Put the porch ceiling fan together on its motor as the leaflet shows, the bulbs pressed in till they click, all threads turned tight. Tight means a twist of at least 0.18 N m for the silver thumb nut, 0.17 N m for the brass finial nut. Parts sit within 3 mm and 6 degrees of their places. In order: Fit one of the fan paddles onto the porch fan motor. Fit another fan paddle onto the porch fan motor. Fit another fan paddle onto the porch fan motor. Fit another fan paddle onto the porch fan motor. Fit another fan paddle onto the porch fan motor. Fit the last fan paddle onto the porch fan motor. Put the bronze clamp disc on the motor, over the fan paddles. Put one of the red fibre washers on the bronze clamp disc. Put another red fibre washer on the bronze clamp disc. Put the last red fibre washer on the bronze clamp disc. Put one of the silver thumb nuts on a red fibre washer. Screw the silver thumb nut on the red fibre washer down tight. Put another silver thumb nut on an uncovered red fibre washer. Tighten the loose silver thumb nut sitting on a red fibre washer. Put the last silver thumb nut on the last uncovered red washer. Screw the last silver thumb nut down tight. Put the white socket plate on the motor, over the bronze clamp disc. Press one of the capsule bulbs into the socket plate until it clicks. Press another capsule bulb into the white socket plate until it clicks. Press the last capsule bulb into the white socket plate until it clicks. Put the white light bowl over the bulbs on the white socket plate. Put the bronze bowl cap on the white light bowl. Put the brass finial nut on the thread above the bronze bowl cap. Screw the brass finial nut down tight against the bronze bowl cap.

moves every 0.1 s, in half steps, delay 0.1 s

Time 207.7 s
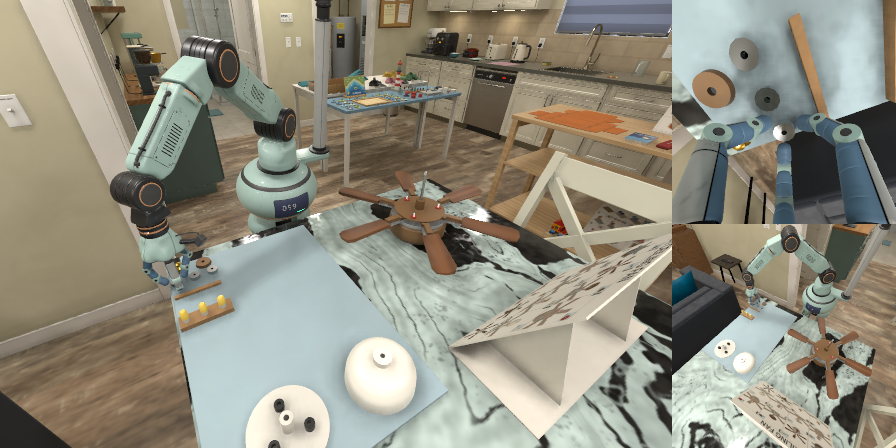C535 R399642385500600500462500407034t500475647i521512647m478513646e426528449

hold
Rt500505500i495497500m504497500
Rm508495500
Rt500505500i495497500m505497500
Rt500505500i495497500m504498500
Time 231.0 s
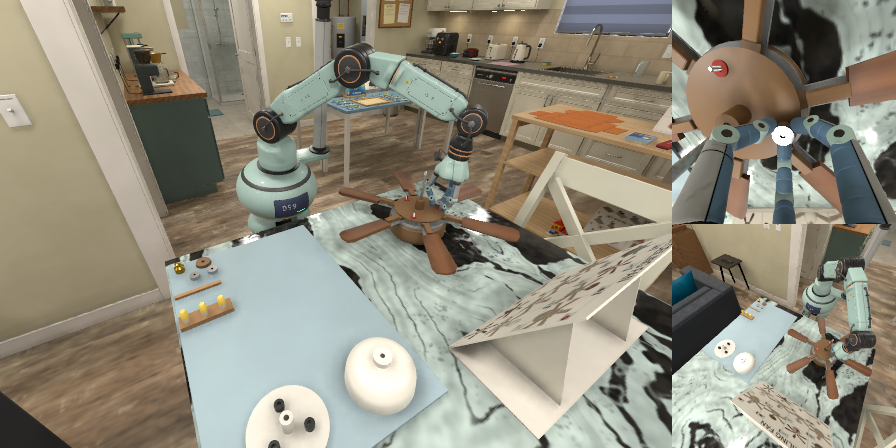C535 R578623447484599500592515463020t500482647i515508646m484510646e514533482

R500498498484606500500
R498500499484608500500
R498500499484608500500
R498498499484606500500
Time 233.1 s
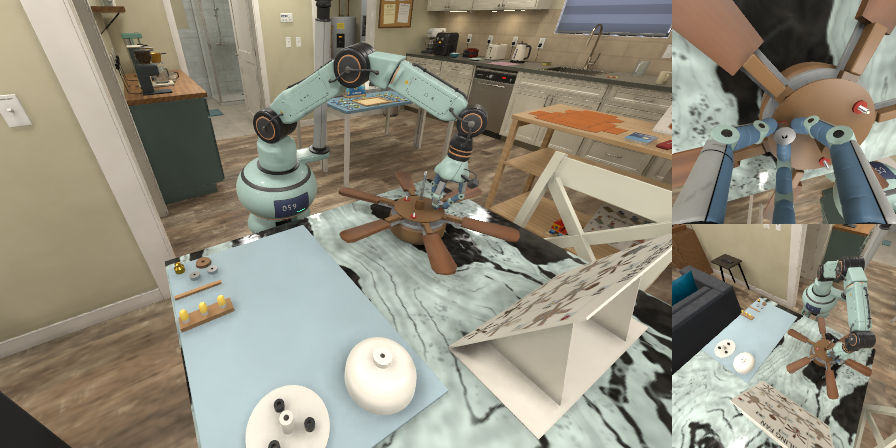C535 R578623446485599500403485521021t500482646i516509647m483510647e514533482

R500498500510448506500t500495500i504502500m496502500
R500498502514412507500t500494500i505503500m495503500
R500500502518394506500i504502500m497502500
R500500500519392503500t500498500m499501500
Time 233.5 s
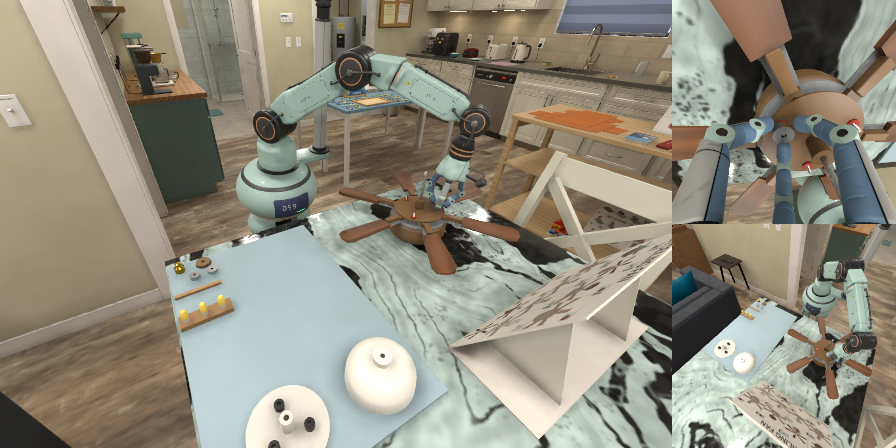C535 R578623446481598500403481482030t500477647i519511647m479512647e516535482

R500500498521394501500
R500500500523394500500
R500500500521392501500
R500500500521392501500
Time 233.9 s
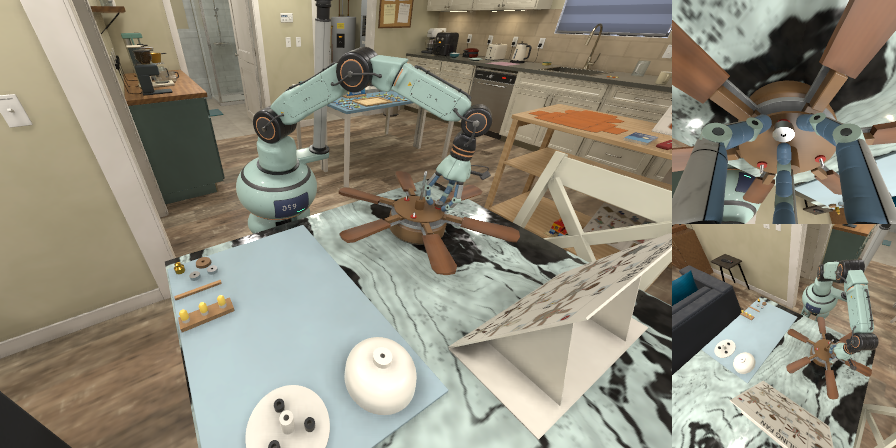C535 R578622446480598500448489415034t500475647i522512647m478513647e516536482

R500500500521394501500
R500500500521394501500
R500500500521394501500
R500500500521394501500
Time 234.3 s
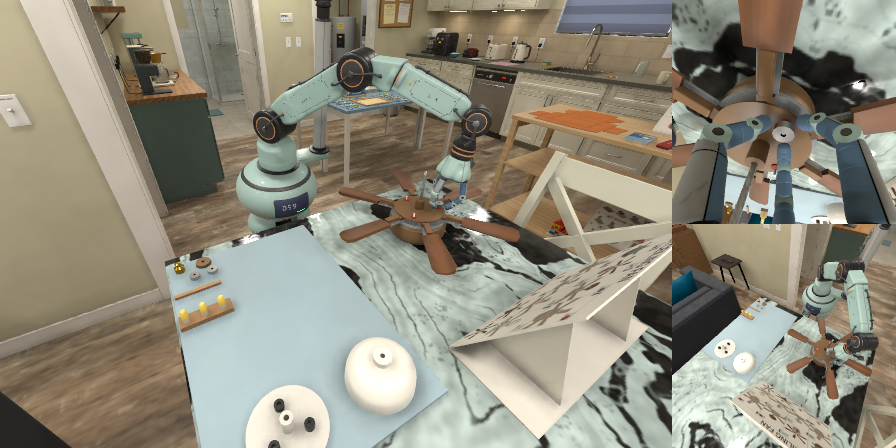C535 R578622446480598499527505404034t500475647i522512647m478513647e516536482

R500500500523392500500
R500500500523392500500
R500500500521394501500
R500500500520394499500
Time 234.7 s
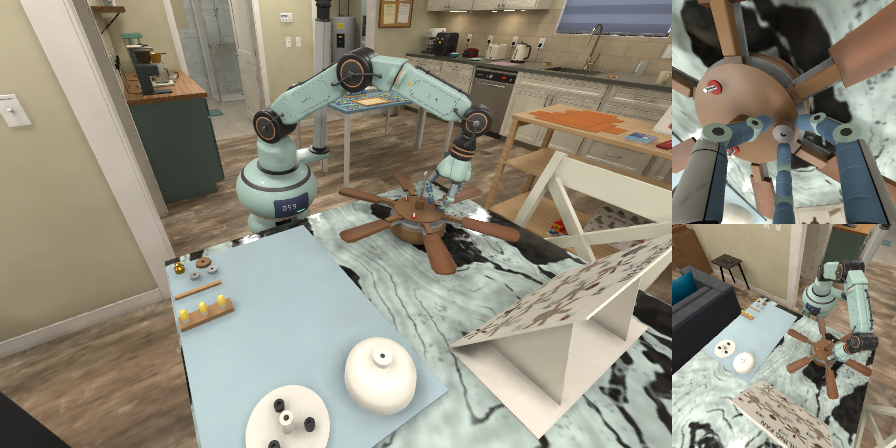C535 R578622446480598500588518456034t500475647i522512647m478513647e516536482

R500500500520394499500
R500500500521394501500
R500500500521392501500
R500500500521392501500
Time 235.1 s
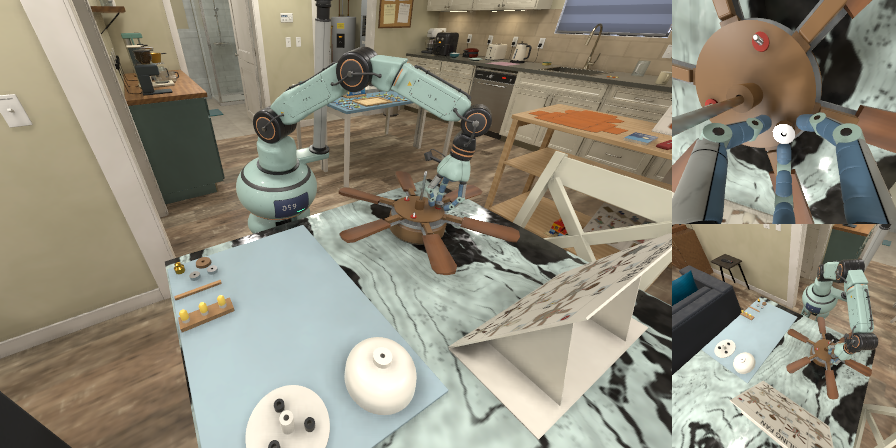C535 R578622446480598500592519536034t500475647i522512647m478513647e516536482

R500500500521392501500
R500500500521392501500
R500500500520392499500
R500500500520394499500
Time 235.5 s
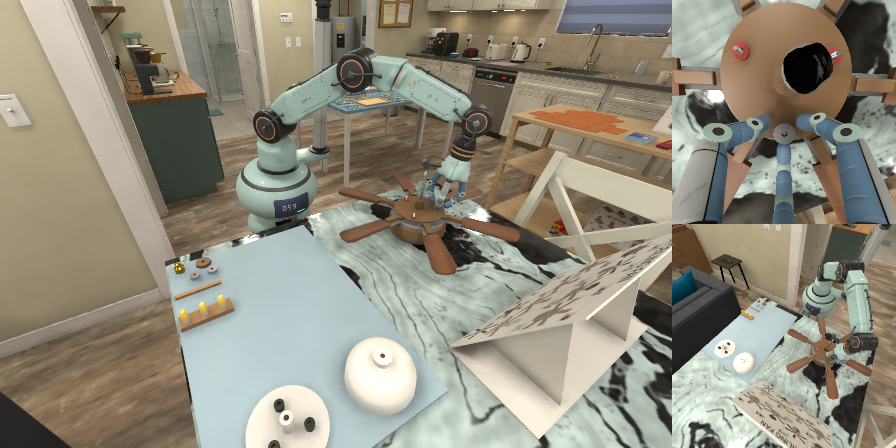C535 R578622446480598500535507593034t500475647i522512647m478513647e516536482

R500500500520394499500
R500500500520392499500
R498502500517394496500
R498502500517400494500
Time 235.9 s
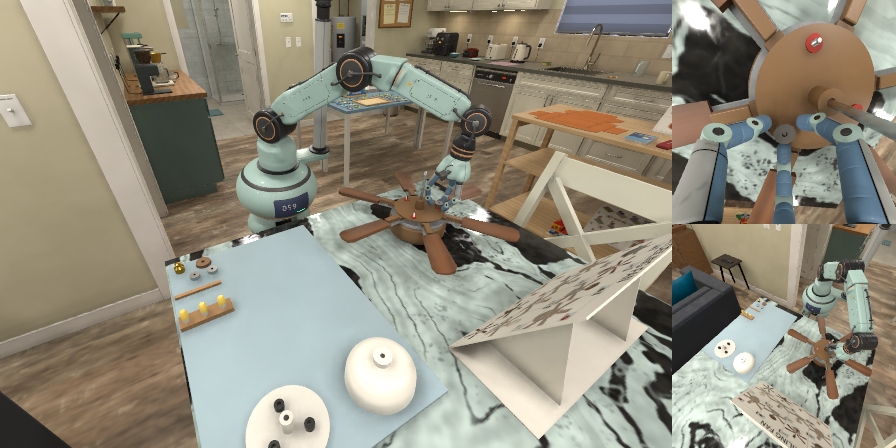C535 R578623446481598500457491590034t500475647i522512647m478513647e516536482

R500500500511438495500
R500502500503478497500
hold
R500500500
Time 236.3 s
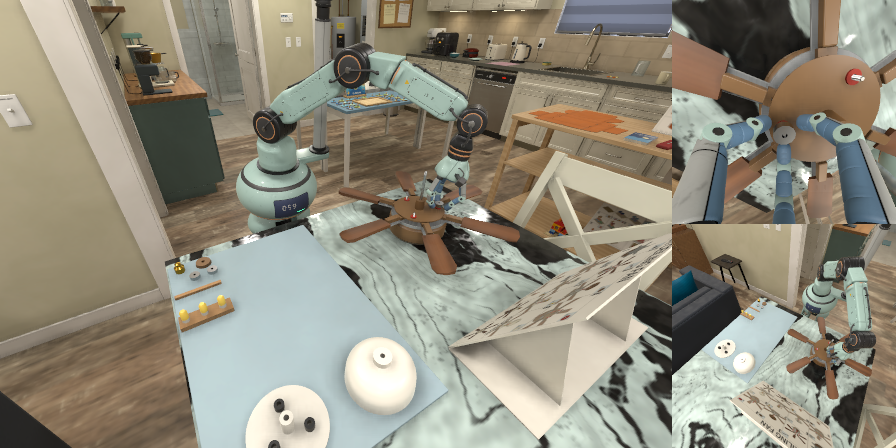C535 R578623446484599500420487558034t500475647i522512647m478513647e514533482

Rt500505500i495497500m505497500
R500500500500502500500
R500500500500506500500t500505500i495497500m505497500
R500500500498514500500t500505500i495497500m505497500
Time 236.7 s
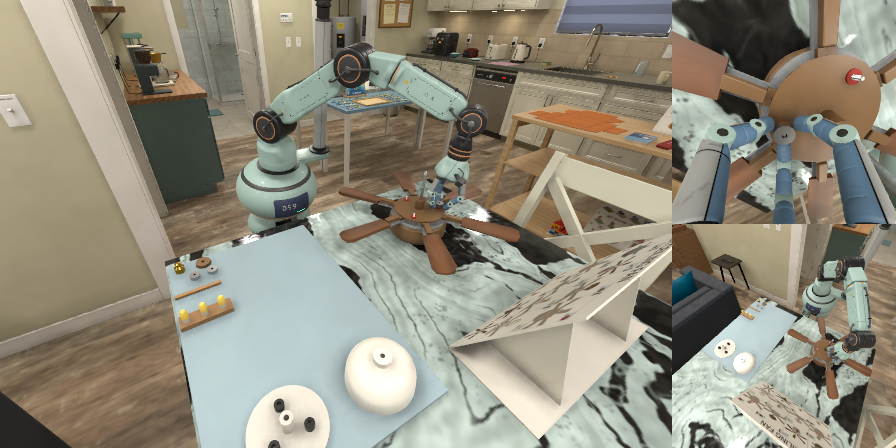C535 R578623446484599500420488559026t500479647i518510647m482510647e514533482

R500500500496528501500t500501500i498499499m502499499
R500500500492554500500t500504498i494497497m506497497
R500500500487578499500t500507496i490495494m509494494
R500500500485594500500t500508496i488495494m510492494
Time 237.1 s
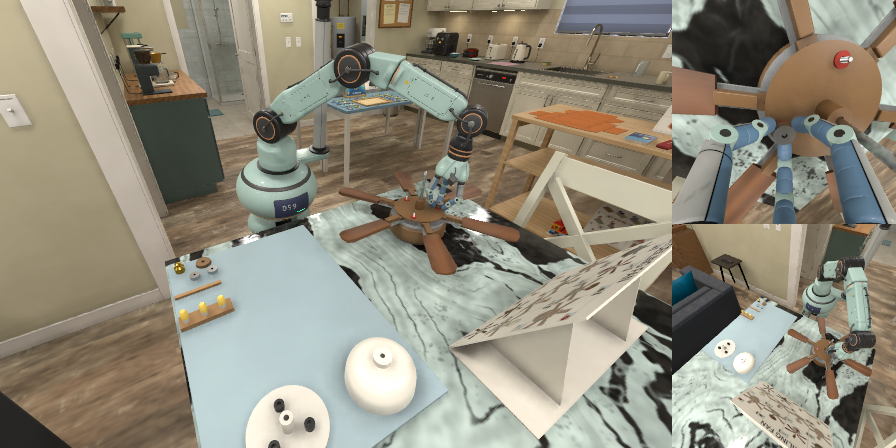C535 R578623446484599500443491582022t500481647i517509647m484510647e514533482

R500498500485604500500
R500498498484608500500
R500498498484606500500
R500498500484608500500
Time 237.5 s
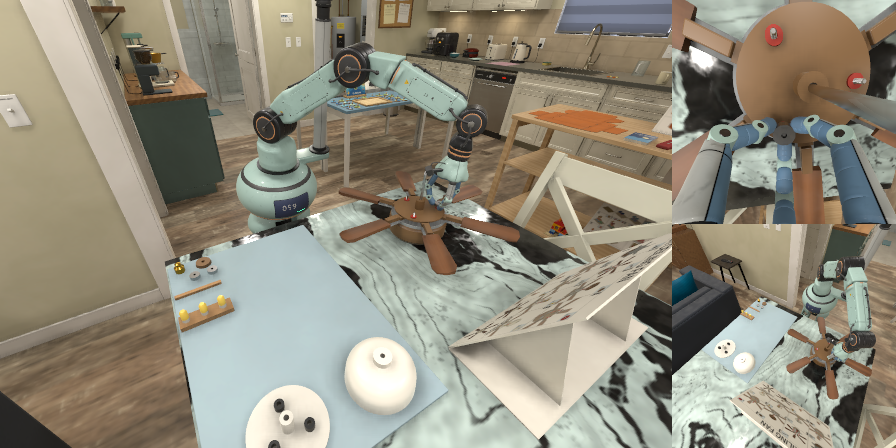C535 R578623446484599500518503598021t500481646i516508646m485510646e514533482

R500498498484608500500
R500498498484608500500
R500498498484608500500
R500500498484608500500
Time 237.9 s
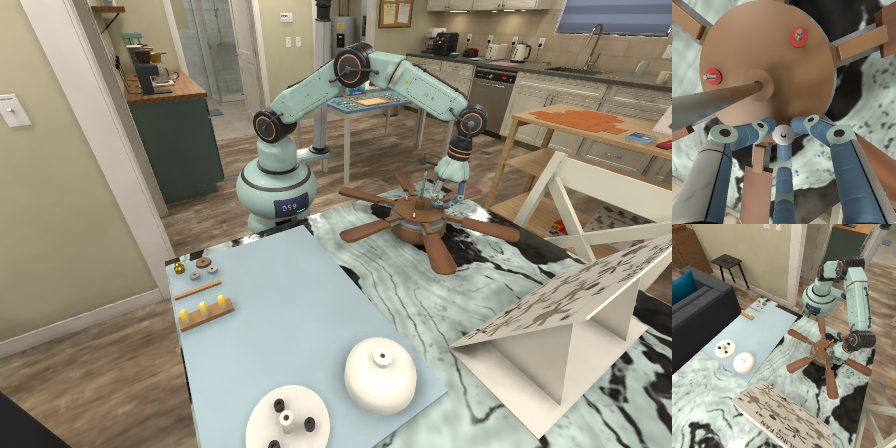C535 R578623446484599500584513553020t500481646i516508646m485510646e514533482

R500500498484608500500
R500498498484608500500i489497495m508492495
R500498498484608500500
R500498498484608500500
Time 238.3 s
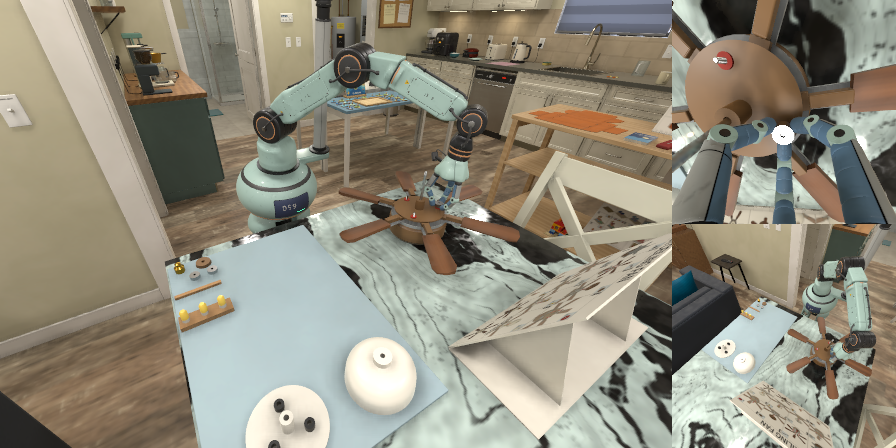C535 R578623446484599500595515473020t500481646i516508645m484509646e514533482

R498498499484606500500
R498498499484608500500
R498498500484608500500
R498500500484608500500
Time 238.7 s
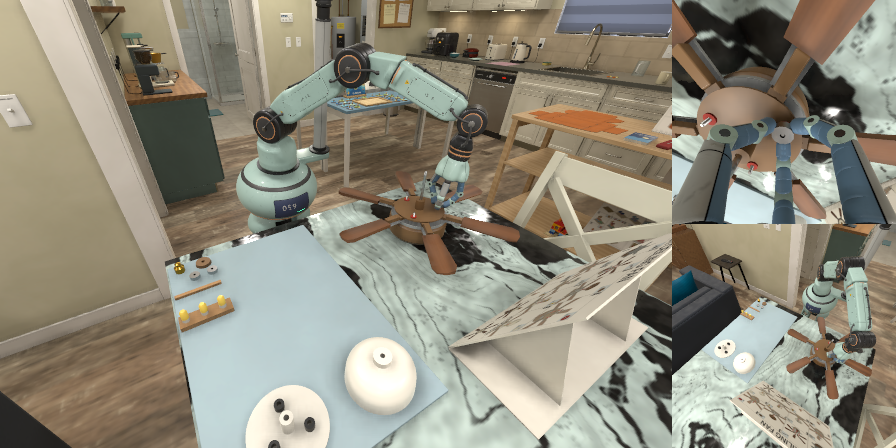C535 R578623446484599500545507411020t500481646i515508645m484508646e514533482

R498500500484610500500t500509496i491497497
R498498500484608500500
R498498500484608500500
R500500500484606500500
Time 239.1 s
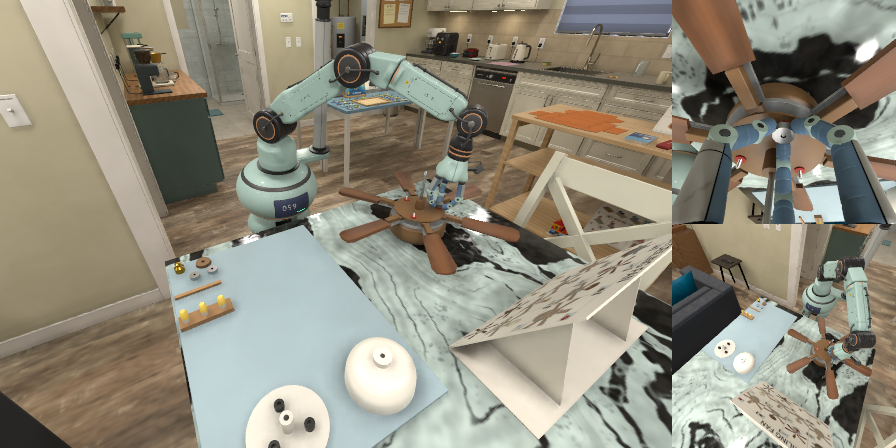C535 R578623446484599500465494406020t500482646i515509646m483509646e514533482

R500500500484608500500
R498500500484608500500
R498500500484606500500t500507497i491495496m511493495
R500498500484608500500
